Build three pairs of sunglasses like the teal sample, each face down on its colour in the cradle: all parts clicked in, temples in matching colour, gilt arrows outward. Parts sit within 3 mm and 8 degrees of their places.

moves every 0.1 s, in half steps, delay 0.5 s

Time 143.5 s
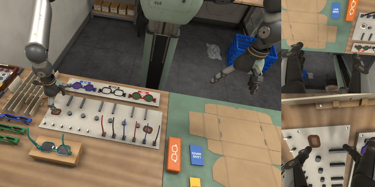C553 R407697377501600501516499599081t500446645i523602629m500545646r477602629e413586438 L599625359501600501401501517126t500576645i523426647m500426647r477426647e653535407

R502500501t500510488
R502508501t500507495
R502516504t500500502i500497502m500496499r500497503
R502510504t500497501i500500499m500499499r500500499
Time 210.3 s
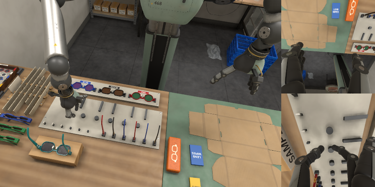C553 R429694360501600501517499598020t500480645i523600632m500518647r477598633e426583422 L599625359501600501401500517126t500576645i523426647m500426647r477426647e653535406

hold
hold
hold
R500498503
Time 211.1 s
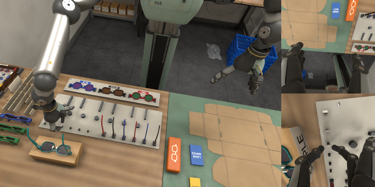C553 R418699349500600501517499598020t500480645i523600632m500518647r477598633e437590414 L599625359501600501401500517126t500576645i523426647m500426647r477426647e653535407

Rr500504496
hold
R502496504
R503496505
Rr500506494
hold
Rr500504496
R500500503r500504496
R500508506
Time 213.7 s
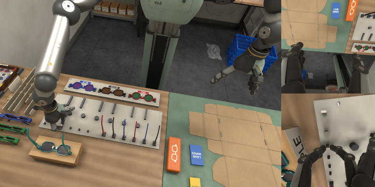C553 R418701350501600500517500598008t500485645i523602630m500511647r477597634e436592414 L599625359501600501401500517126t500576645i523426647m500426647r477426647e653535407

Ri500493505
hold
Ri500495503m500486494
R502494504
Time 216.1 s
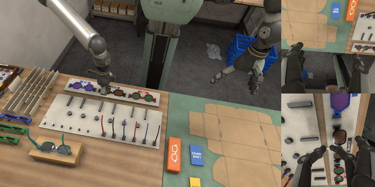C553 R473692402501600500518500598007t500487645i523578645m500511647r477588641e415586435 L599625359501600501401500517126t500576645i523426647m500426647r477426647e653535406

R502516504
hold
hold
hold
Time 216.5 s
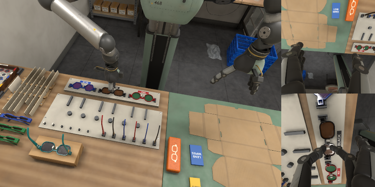C553 R478696406501600500518499598007t500487645i523578645m500511647r477588641e417589433 L599625359501600501401500517126t500576645i523426647m500426647r477426647e653535406

hold
R500500500
hold
R500500500
hold
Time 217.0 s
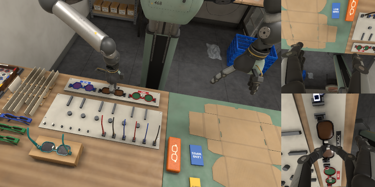C553 R478697406501600501518499598007t500487645i523578645m500511647r477588641e417590433 L599625359501600501401500517126t500576645i523426647m500426647r477426647e653535406

hold
hold
hold
hold
hold
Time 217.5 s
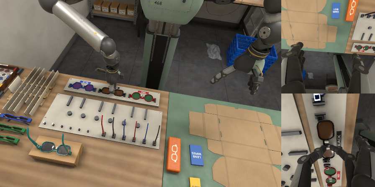C553 R478697406501600501518499598007t500487645i523578645m500511647r477588641e418590433 L599625359501600501401500517126t500576645i523426647m500426647r477426647e653535406

R499500502
hold
R499502502
R500504500
hold
R500500503
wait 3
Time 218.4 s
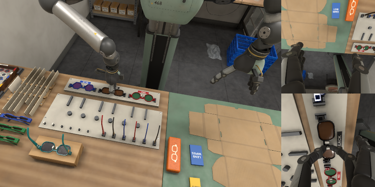C553 R478698406501600501518499598007t500487645i523578645m500511647r477588641e418591433 L599625359501600501401500517126t500576645i523426647m500426647r477426647e653535406

Rt500504498m500493497r500501500
Rt500501500m500499500
Rt500499500m500501500
hold
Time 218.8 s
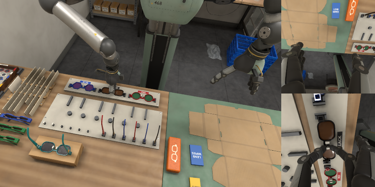C553 R477698406501600501518499598007t500487645i523578645m500511647r477588641e418591433 L599625359501600501401500517126t500576645i523426647m500426647r477426647e653535406

Rt500499500m500501500
Rt500499500m500501500
Rt500496500m500504500
hold
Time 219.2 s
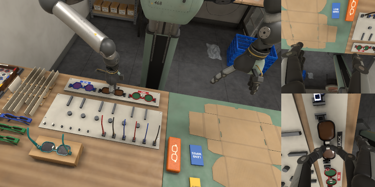C553 R477698406501600501518499598009t500485645i523578645m500512647r477588641e418591433 L599625359501600501401500517126t500576645i523426647m500426647r477426647e653535406

Rt500498500
Rt500500499
R502496501
R500488503t500501500
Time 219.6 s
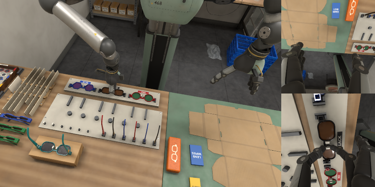C553 R477698406501600501518499598012t500484645i523578645m500514647r477588640e418591433 L599625359501600501401500517126t500576645i523426647m500426647r477426647e653535406

R500482503i500509495r500505497
R500482503t500500501i500517491r500510493
R502486504t500499500i500517490r500510493
Ri500513492r500509493
Ri500509493r500504496
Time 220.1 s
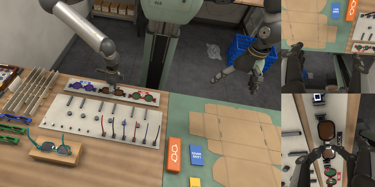C553 R478698406501600501518499598016t500482644i523578645m500516647r477588640e417590433 L599625359501600501401500517126t500576645i523426647m500426647r477426647e653535406

Rt500502500i500508494m500497500r500505495
Rt500504500m500494499
hold
Rt500504500m500494500
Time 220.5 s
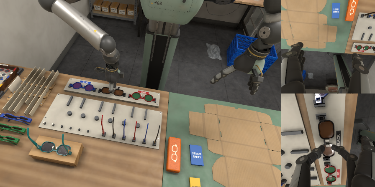C553 R478695406501600500518499598017t500482645i523594636m500517647r477597634e417589433 L599625359501600501401500517126t500576645i523426647m500426647r477426647e653535406

Rt500504500m500495500
Rt500504500m500496500
Rt500504500m500495500
Rt500504500m500496500
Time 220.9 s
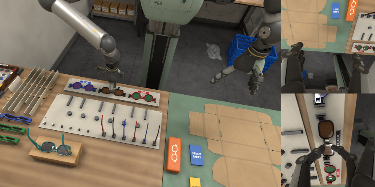C553 R478695406501600501518499598010t500484645i523602630m500512646r477602629e417589433 L599625359501600501401500517126t500576645i523426647m500426647r477426647e653535406

R499500502t500504500
R499506502t500505500
R500514503t500502499m500496498r500500501
R500518503t500503498i500497503m500493497r500498502
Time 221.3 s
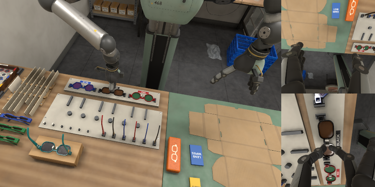C553 R478695406501600501518499598001t500488645i523603629m500507647r477602629e417589433 L599625359501600501401500517126t500576645i523426647m500426647r477426647e653535406

R500520503t500506497i500494505m500487495r500496504
R499520502t500510495i500494505m500482492r500494505
Rt500511496i500494505r500494505
Ri500494505r500494505
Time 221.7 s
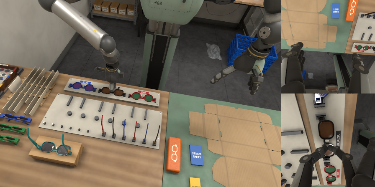C553 R478696406501600500518499598000t500491645i523603629m500506647r477603629e417590433 L599625359501600501401500517126t500576645i523426647m500426647r477426647e653535406

Ri500494505r500494505
R500518500502502501500i500494504m500483493r500494504
R500514500t500504498i500499500m500490496r500499500
R499508502t500495500i500506495m500503499r500505496
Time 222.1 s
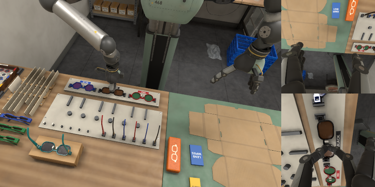C553 R478696407501600500518500598000t500492644i523597634m500505646r477598633e417590433 L600625359500600501401500517126t500576645i523426647m500426647r477426647e653535406

R499502502t500489501i500510492m500511501r500511492
R500494500501502498500t500488501i500511492m500513501r500510492
R500478500t500487502
R496464499500500500500t500493501e497476500
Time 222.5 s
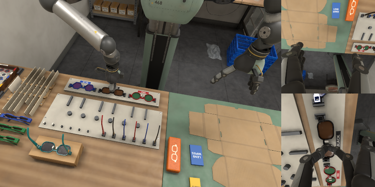C553 R478696406500600501518499598000t500492644i523590639m500505646r477591638e418590432 L600625359500600501401500517126t500576645i523426647m500426647r477426647e653535406

R475462483t500498500m500502500e488470511
R449470464t500501500e483472520
R430488449
R421504441
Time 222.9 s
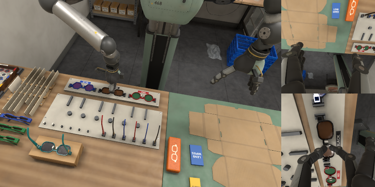C553 R478696406501600502519498598013t500484644i523600631m500515646r477601631e417589433 L599625358501600501401500517126t500576645i523426647m500426647r477426647e653535406

R419508440
R419508440
R419508440
R421508441
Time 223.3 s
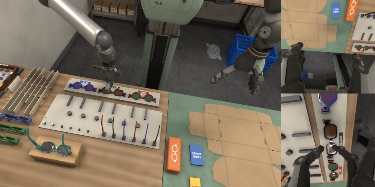C553 R470689400501600501519498598020t500480645i523602629m500518646r477601631e414584437 L600625359500600501401500517126t500576645i523426647m500426647r477426647e653535407

R418508439
R419508440
R419506440e524498463
R421506441
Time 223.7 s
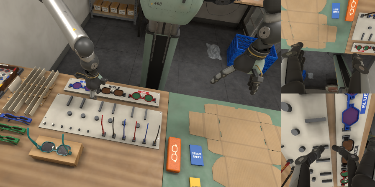C553 R452691387501600502519498598019t500481645i523602629m500518646r477601631e413584438 L599625359501600501401500517126t500576645i523426647m500426647r477426647e653535407

R421506439
R421508441
R425506443
R432508451
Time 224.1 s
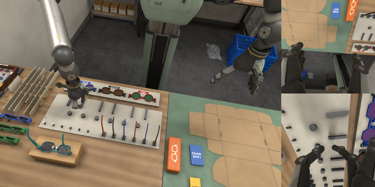C553 R434693373501600502519498598019t500481645i523602629m500518646r477601631e416584433 L599625359501600501401500517126t500576645i523426647m500426647r477426647e653535407

R449512464
R472514481e564544457
R488510492e541528477
Re519512490
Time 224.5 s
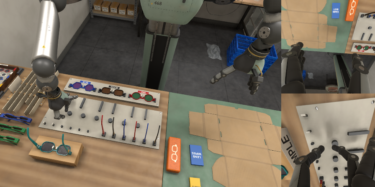C553 R414695358501600502518498598019t500481645i523602629m500518646r477601631e426588422 L599625359501600501401500517126t500576645i523426647m500426647r477426647e653535407

hold
R500498506
hold
hold
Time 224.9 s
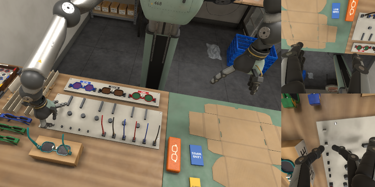C553 R407699352501600502518498598019t500481645i523602629m500518646r477601631e438595413 L599625358501600501401500517126t500576645i523426647m500426647r477426647e653535407

hold
hold
hold
hold
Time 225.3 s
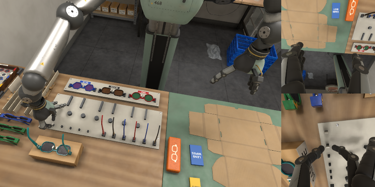C553 R406699351501600501518499598019t500481645i523602629m500518646r477601631e439595413 L599625359501600501401500517126t500576645i523426647m500426647r477426647e653535407

hold
R505496507
R505496510
hold
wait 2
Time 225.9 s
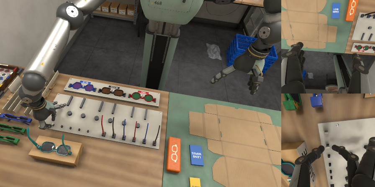C553 R407699351500600501518499598019t500481645i523602629m500518646r477601631e439595413 L599625359501600501401500517126t500576645i523426647m500426647r477426647e653535407

R503506503
R504514501497498500500t500501500m500499500
R504510501t500504500m500495500
R502502504
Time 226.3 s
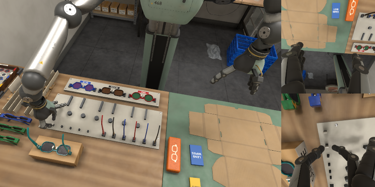C553 R407699352500600501518499598019t500481645i523602629m500518646r477601631e437594414 L599625359501600501401500517126t500576645i523426647m500426647r477426647e653535407

Rt500504500m500495500
Rt500504500m500495500
Rt500504500m500495500
Rt500501500m500499500
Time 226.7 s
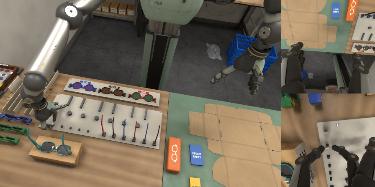C553 R407701352500600500518500598017t500482645i523602629m500517646r477601631e438596414 L599625358501600501401500517126t500576645i523426647m500426647r477426647e653535407

Rt500503498i500499501m500495497r500501499
Rt500506497i500494505m500490495r500498502
Rt500508496m500487494r500494505
Rt500508497i500494505m500489495r500493506
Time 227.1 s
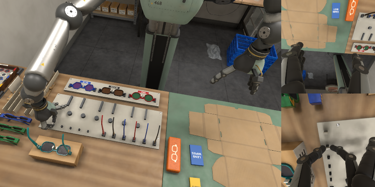C553 R407701352500600500518500598009t500485645i523602629m500512647r477601631e438596414 L599625359501600501401500517126t500576645i523426647m500426647r477426647e653535407

Ri500494505r500492506
Ri500494505
Ri500493505r500496503
hold
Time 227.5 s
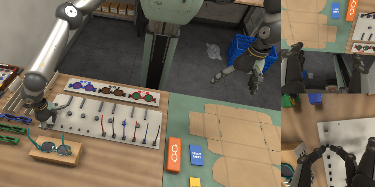C553 R407701352500600500518500598007t500486644i523598633m500511646r477597634e438596414 L599625359501600501401500517126t500576645i523426647m500426647r477426647e653535407

hold
R503494505i500497502
R502480507
R504466514
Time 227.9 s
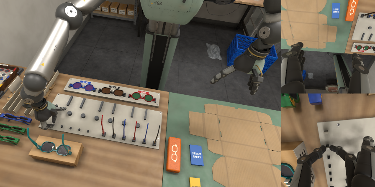C553 R407701352500600500518500598007t500486644i523591639m500511646r477589640e438596414 L599625359501600501401500517126t500576645i523426647m500426647r477426647e653535407

R514468539
R523472562501500498500e422476568
R528480580
R536492593500500500500
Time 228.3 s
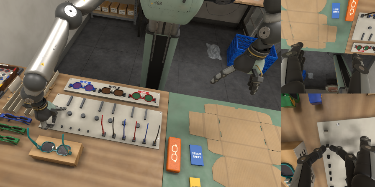C553 R407700352500600500518500598007t500486644i523588641m500511646r477589640e436594415 L599625358501600501401500517126t500576645i523426647m500426647r477426647e653535407

R541498599
R541502599
R541502602
R541502599
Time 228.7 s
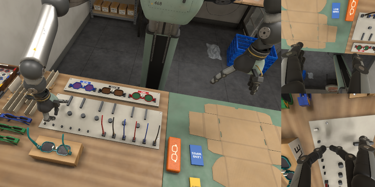C553 R411694363500600500518500598007t500486644i523587641m500511646r477589640e419588430 L599625359501600501401500517126t500576645i523426647m500426647r477426647e653535407

R541502602
R539502601
R534502588
R530502575
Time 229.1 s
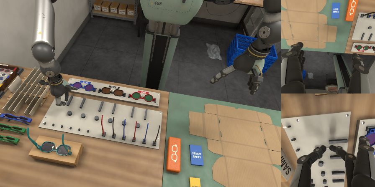C553 R419694385500600500518500598007t500486644i523587641m500511646r477589640e407586449 L599625359501600501401500517126t500576645i523426647m500426647r477426647e653535407

R522506551
R512514529
R505514515
hold
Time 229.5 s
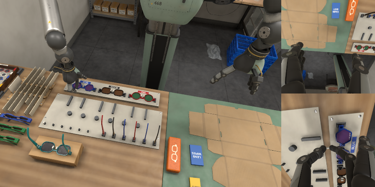C553 R428694406500600500518500598007t500486644i523587641m500511646r477589640e402586466 L599625359501600501401500517126t500576645i523426647m500426647r477426647e653535407

hold
R502498501
hold
hold
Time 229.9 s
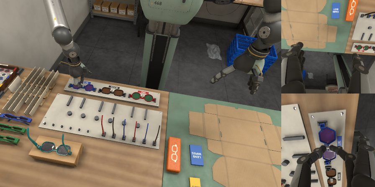C553 R431697414501600500518500598007t500486644i523587641m500511646r477589640e401587470 L599625359501600501401500517126t500576645i523426647m500426647r477426647e653535406

R500500497
hold
hold
R502498501
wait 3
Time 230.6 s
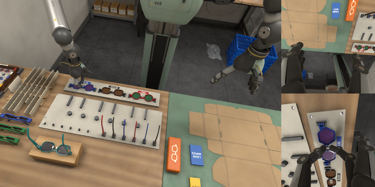C553 R430697413501600500518500598007t500486644i523587641m500511646r477589640e402587470 L599625359501600501401500517126t500576645i523426647m500426647r477426647e653535406

hold
hold
R503500503
R505502504
R503504503
R502504501
R502502501
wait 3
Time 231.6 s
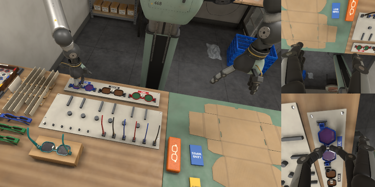C553 R431698414501600500518500598007t500486644i523587641m500511646r477589640e402587470 L599625359501600501401500517126t500576645i523426647m500426647r477426647e653535406

hold
hold
hold
hold
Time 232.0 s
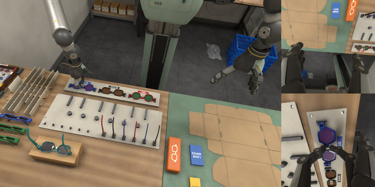C553 R431698413501600500518500598007t500486644i523587641m500511645r477589640e402587470 L599625359501600501401500517126t500576645i523426647m500426647r477426647e653535406

hold
Rt500508497m500490497
hold
hold
hold
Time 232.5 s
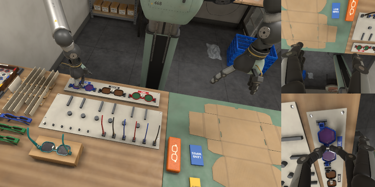C553 R431698413501600500518500598007t500486644i523587641m500511645r477589640e402587470 L599625359501600501401500517126t500576645i523426647m500426647r477426647e653535406

hold
hold
hold
hold
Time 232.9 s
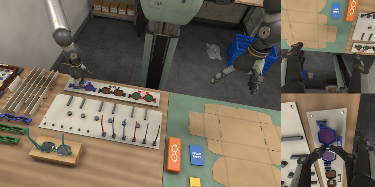C553 R431698413501600500518500598007t500486644i523587641m500511646r477589640e402587470 L599625359501600501401500517126t500576645i523426647m500426647r477426647e653535406

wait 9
R502498501
R502494501502500501500
R502494501502500504500
hold
R502498501500500506500m500488495
R502498501500500506500
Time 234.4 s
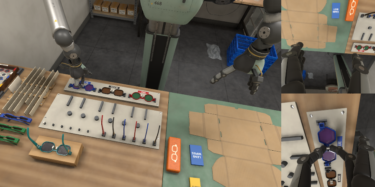C553 R431698413501600500518500598007t500486644i523587641m500511646r477589640e402587470 L599625359501600501401500517126t500576645i523426647m500426647r477426647e653535406

R503498503500500506500
R503498503500500506500
R502498501502500507500
R502500501
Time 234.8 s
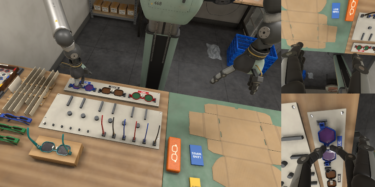C553 R431697413498600501518499598007t500487644i523587641m500511647r477589640e402587468 L599625359501600501401500517126t500576645i523426647m500426647r477426647e653535406

R502500501500500506500
R502500501500500506500
R502498501500500506500
R502498501500500506500
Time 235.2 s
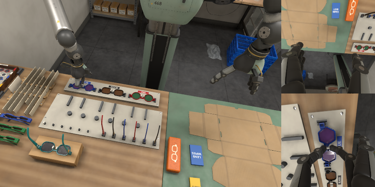C553 R431697413494600502518499598007t500487644i523587641m500511646r477589640e402588466 L599625359501600501401500517126t500576645i523426647m500426647r477426647e653535406

R502498501500500506500
R502498501502500507500
hold
R502500501502500504500
